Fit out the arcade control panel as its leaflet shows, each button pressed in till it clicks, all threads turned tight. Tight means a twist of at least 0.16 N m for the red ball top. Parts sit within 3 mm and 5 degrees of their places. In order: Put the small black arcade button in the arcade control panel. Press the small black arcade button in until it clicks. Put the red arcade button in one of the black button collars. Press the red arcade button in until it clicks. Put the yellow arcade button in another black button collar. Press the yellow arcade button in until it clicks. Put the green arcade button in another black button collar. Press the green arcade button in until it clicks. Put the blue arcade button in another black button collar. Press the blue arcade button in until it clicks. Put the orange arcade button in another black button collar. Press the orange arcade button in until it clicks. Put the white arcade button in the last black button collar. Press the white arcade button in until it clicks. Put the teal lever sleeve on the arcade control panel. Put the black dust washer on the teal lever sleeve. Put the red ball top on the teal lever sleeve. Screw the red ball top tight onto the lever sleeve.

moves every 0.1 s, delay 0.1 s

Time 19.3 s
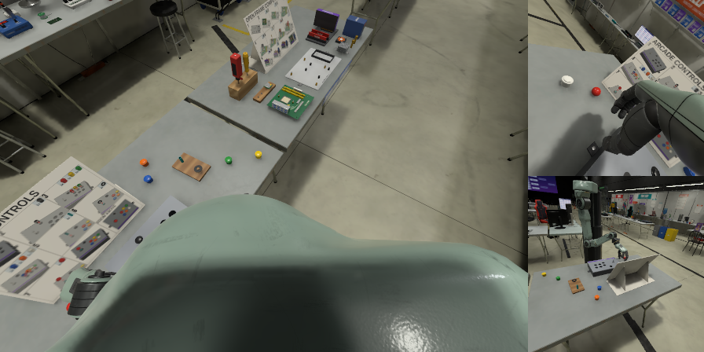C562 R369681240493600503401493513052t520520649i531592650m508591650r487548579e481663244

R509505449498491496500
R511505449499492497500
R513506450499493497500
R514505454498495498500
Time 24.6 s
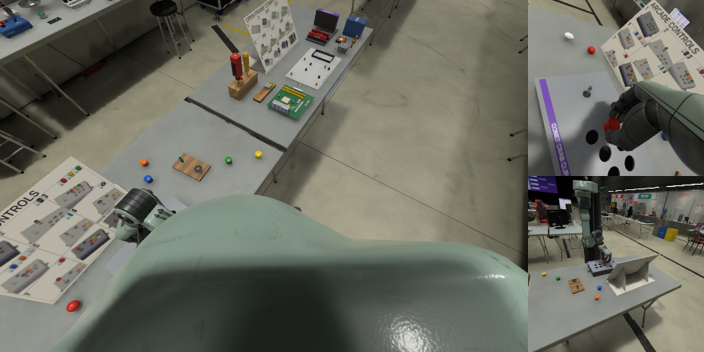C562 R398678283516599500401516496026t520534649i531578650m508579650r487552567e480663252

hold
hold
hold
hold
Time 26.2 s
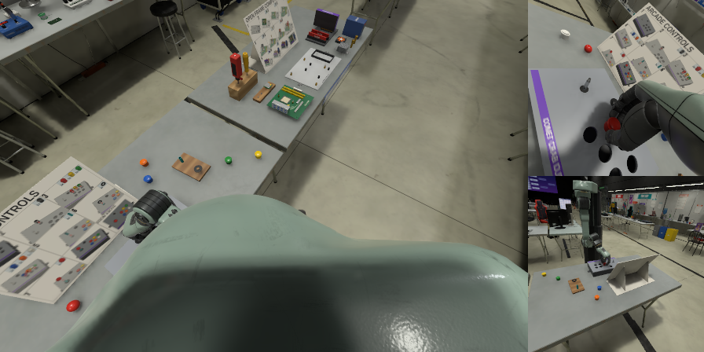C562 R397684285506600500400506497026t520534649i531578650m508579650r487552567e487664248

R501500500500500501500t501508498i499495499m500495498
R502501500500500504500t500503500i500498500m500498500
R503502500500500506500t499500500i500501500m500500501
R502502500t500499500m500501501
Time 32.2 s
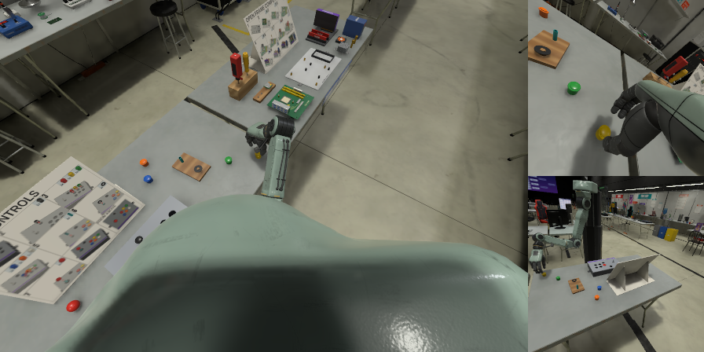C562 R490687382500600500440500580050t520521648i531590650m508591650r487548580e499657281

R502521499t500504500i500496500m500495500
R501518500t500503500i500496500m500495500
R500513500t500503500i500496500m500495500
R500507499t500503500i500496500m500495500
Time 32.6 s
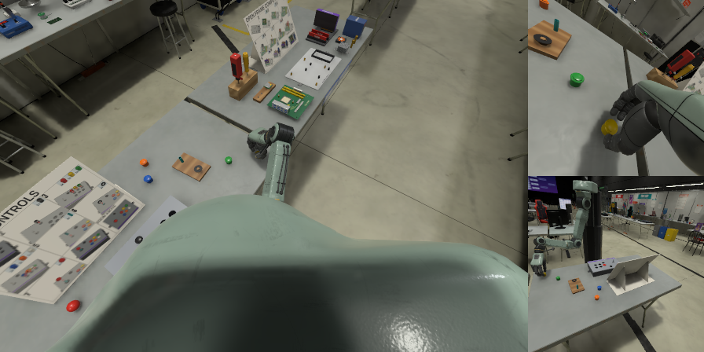C562 R490695382500600500440500580039t520525648i531584650m508584650r487548580e499658278

Rt500504500i500496500m500495500
Ri500496500m500495500
Rt500504500i500496500m500495500
Rt500504500i500496500m500495500
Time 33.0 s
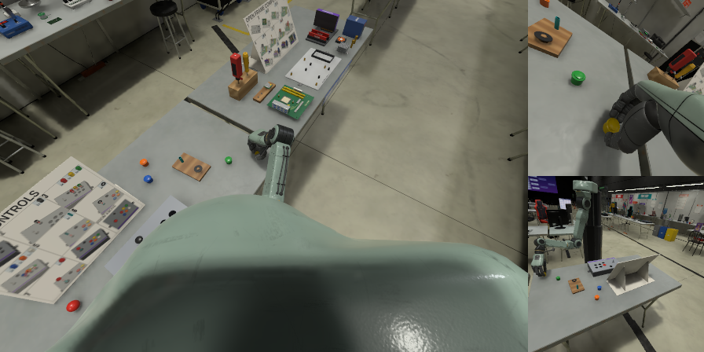C562 R490697381500600500440500580030t520529648i531579650m508578650r487548580e499658278

Rt500499500i500496500m499500500
Rt500501500i499500500m500499500
Rt500507499i499499500m500497499r500500499
Rt501512498i499497499m500495498r500500496
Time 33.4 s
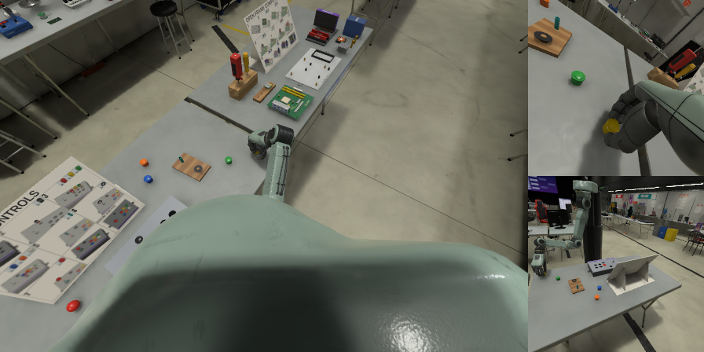C562 R490697381500600500440500580029t520529649i531577650m508576650r487548580e499658278

Rt500509498i500497499m500496498
Rt500509498i500495499m500494498r500500496
Rr500500497
R498499500t500509498r500500497
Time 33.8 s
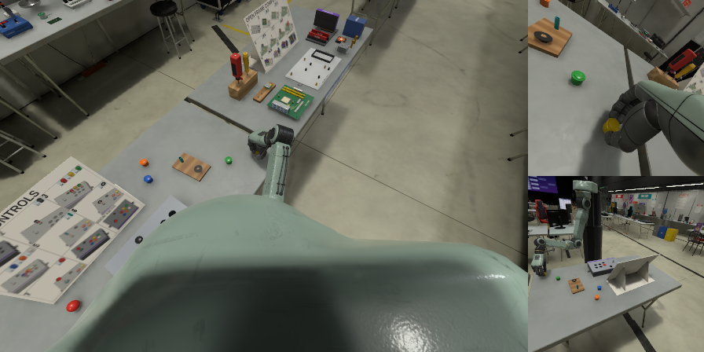C562 R490697381500600500440500580026t520531648i531577650m508576650r487548575e499658278

R493495495t500510498r500501497
R487490487r500501497
R478488478r500501497
R469488471500501499500t501511498i499495499r500501497
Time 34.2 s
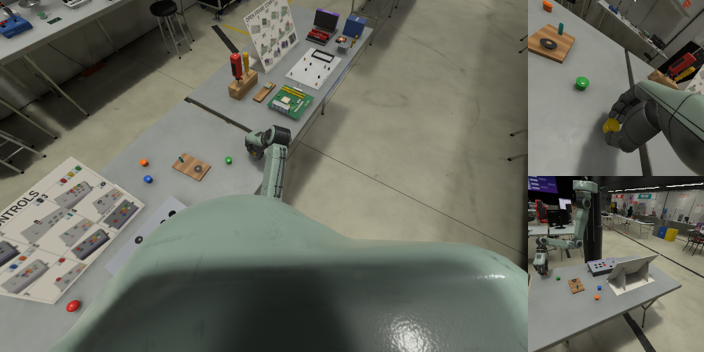C562 R486693377500600500440500580026t520531649i531576650m508576650r487549571e497659275

R464488467499501499500t501512497i499494498m499493497
R462488465498501500500t501513497r500501498
R462489464498501500500r500502499
R462490464498501499500m500494498
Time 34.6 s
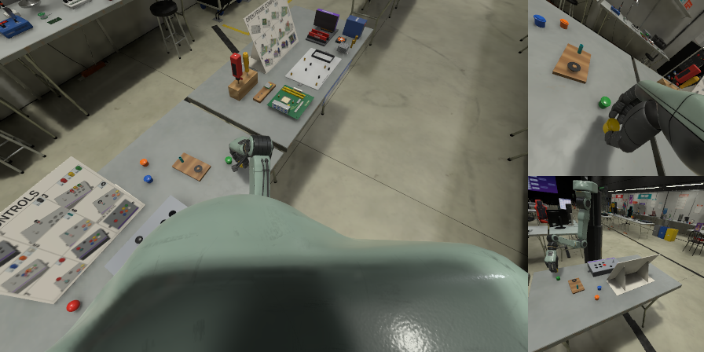C562 R470688363501600499442501581025t520531648i531576650m508575650r487551568e493662263

R461491465497501499500
R461491465497501499500
R461491464497502499500
R461492464497502499500
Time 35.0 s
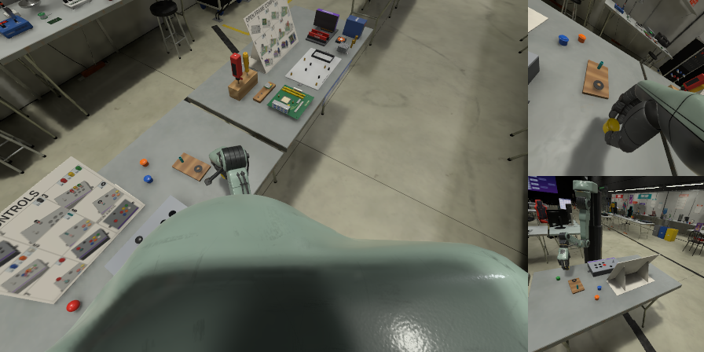C562 R453684346504600496444505583026t520531648i531576650m508576650r487552568e491663253

R462492465497501499500
R462492465497501499500
R461492465497502499500
R461493464496502499500
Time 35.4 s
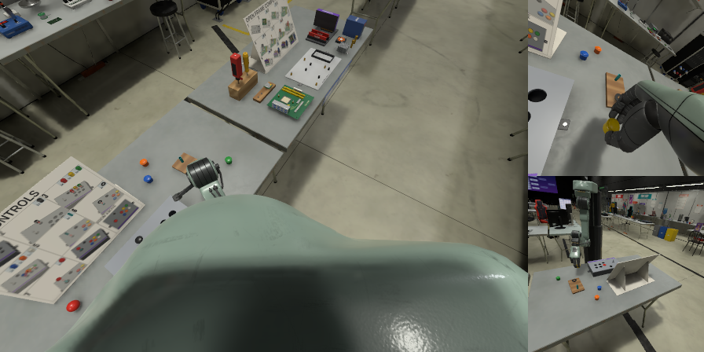C562 R435680330506600492447510584026t520531648i531576650m508576650r487552568e491664249

R461494465497501499500
R461494465497501499500
R461495464
R461496464498501500500
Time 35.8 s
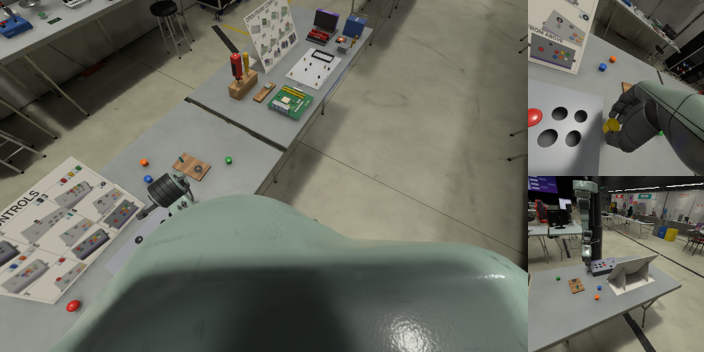C562 R418677314508599489449514585026t520531648i531576650m508576650r487552568e487664250

R464498467
R468501470498500500500
R476504479
R486507487
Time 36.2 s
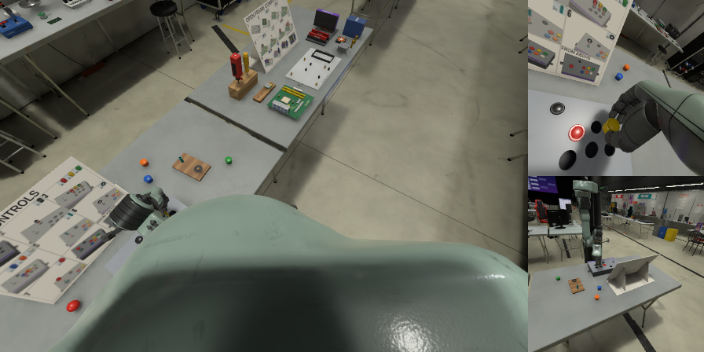C562 R403677300509599487450515585026t520531648i531576650m508576650r487552568e481663251

R494505494
hold
hold
hold
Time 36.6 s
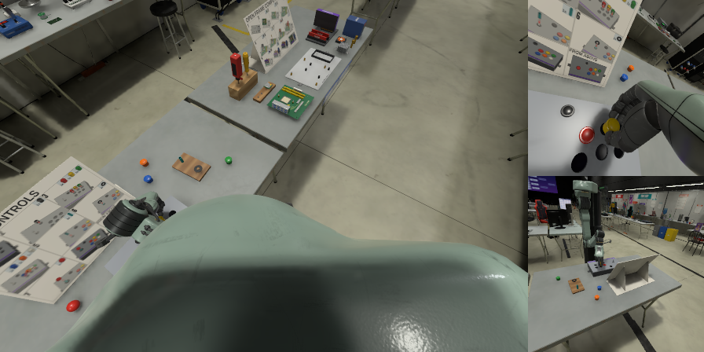C562 R400679297509599487450516585026t520531648i531576650m508576650r487552568e480663251

hold
R501507500
R501512499
R501510499
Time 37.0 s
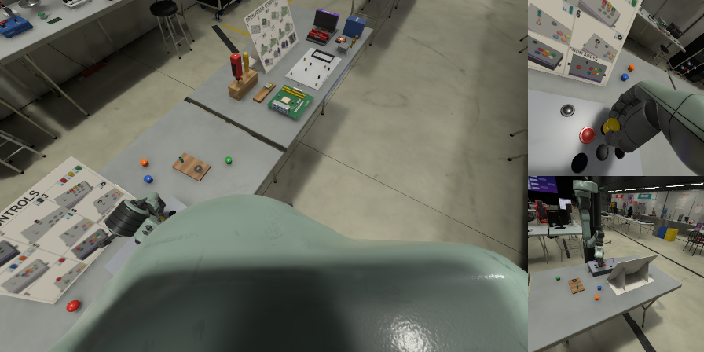C562 R400681297508599487450516585026t520531648i531576650m508576650r487552568e481663250

R501506500
R500503502
R499501502501500501500
R500502500505500503500
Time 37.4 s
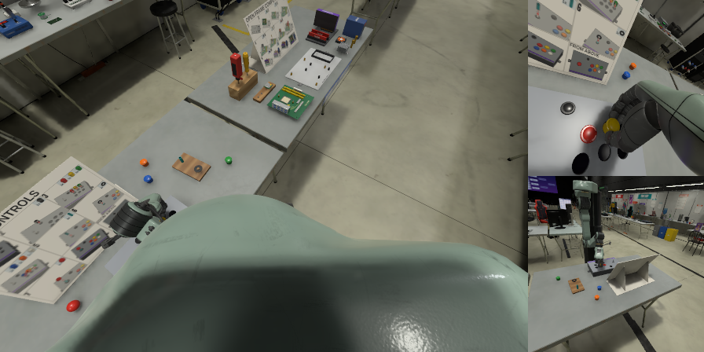C562 R400683298508599487450516585026t520531648i531576650m508576650r487552568e483663250

R502503497508500505500
R502502497506500504500
hold
hold
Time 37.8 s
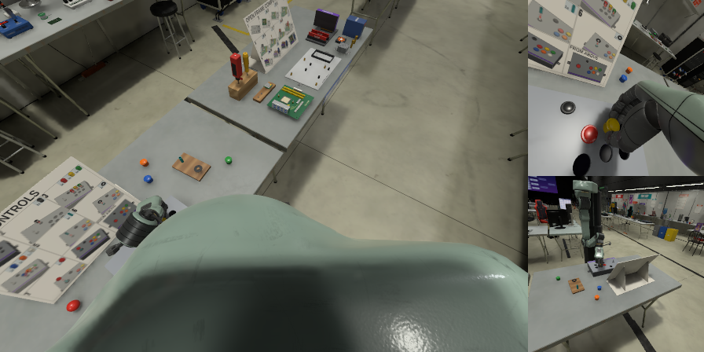C562 R400684297503600495449506586026t520531648i531576650m508575650r487552568e488664247

hold
hold
R501501499503500502500t501506499i500497499m500497499
R501502498505500503500t500499500i500499500m500499500
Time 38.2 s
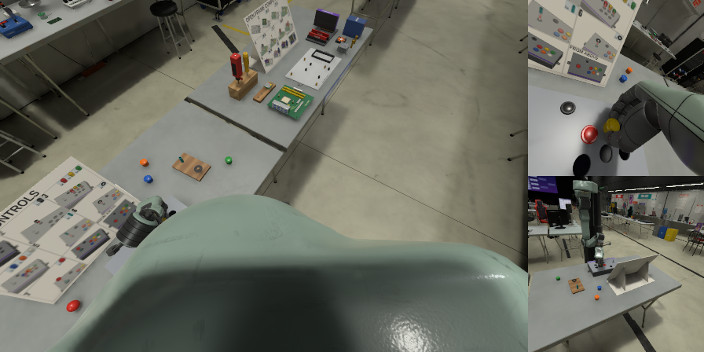C562 R401684297503600496449505586026t520531649i531576650m508575650r487552568e489664247

R501502498504500502500i500501500m500501500
hold
R500501500t500500499i500502500m500501500
Rt500499500m500502500
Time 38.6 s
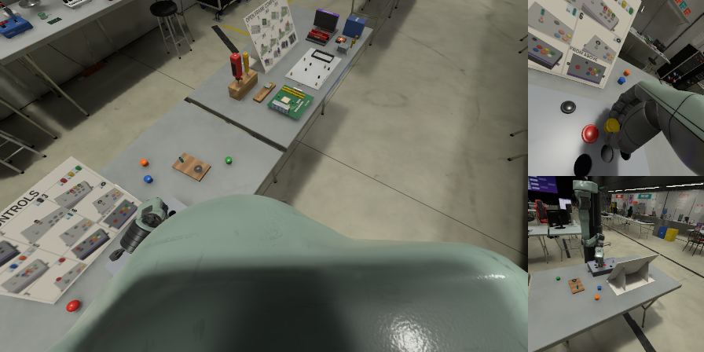C562 R401685297500600500449500586029t520529649i531577650m508577650r487552568e493664245

Rt500495500i500505500m500506500r500500501
R500498500t500492500i500510500m500511499r500498505
R500494500t500491500i500512500m500513500r500499506
R500491501t500495500m500509500r500499506
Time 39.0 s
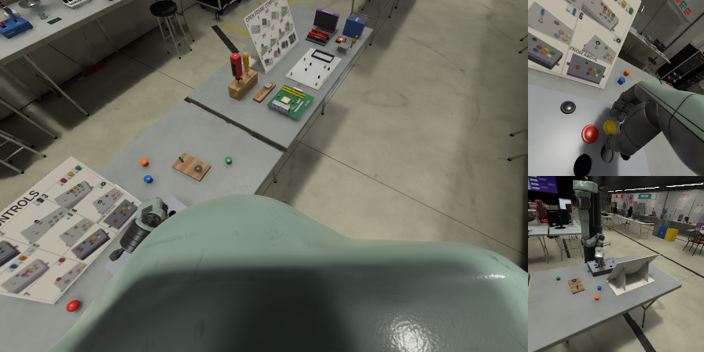C562 R401684297500600500449500586043t520523648i531585650m508585650r487551571e492664245

R497489506503500502500r500499506
R494489513507500504500t500501500r500498505
R492495517508500505500r500498504
R492502516507500505500
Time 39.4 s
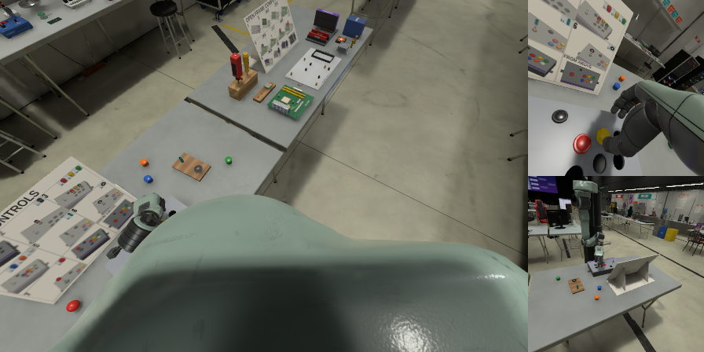C562 R399680301496600507449492586052t520520648i531591650m508592650r487549578e491664245

R495507510
R499510503502500501500
R500511500
R500510500
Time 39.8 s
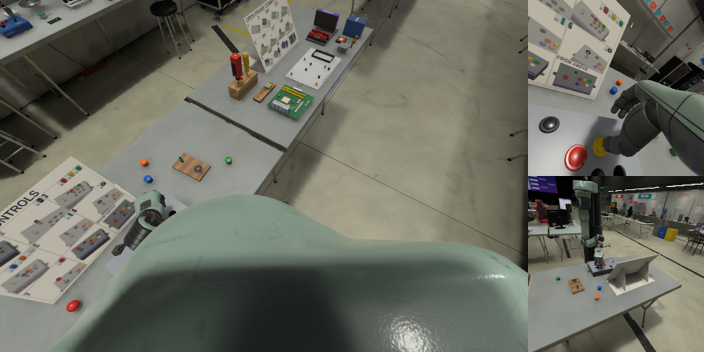C562 R397682305493599512450486585051t519521648i531591650m508592650r487548579e493664245

R501511500
hold
R500510501t500498501
hold
